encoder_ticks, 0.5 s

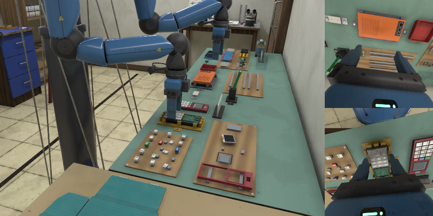R joints -29 -7 102 0 -95 26, 353 -65 38, 0 0 -100, -5 100 0, 58. L joints 27 4 109 0 -112 -27, 408 383 137, 0 0 -100, 0 100 0, 94. Torso joints 775. Base. Camera 608 -871 440, -31 85 -42, 93 35 2
1718,1967,3210,2046,967,2342,58,2355,2089,3283,2048,772,1740,94,775,0,0,2048

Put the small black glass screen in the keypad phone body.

1806,2047,3155,2047,943,2213,53,2355,2089,3282,2047,773,1740,94,775,0,0,2048
